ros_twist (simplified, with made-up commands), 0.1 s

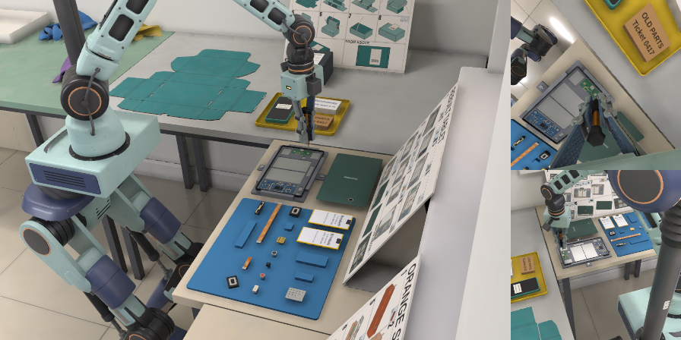R 474 274 846, 6 -3 -100, 44 90 0, 11. Base. Camera 889 -959 1642, -35 75 -57, 93 37 -8

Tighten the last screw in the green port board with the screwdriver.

twist: {linear: {x: -0.003, y: -0.003, z: 0.005}, angular: {x: 0.00, y: -0.01, z: 0.34}}
gripper: {position: 0.006}
cmd_vel: {linear: {x: 0.000, y: 0.000}, angular: {z: 0.00}}
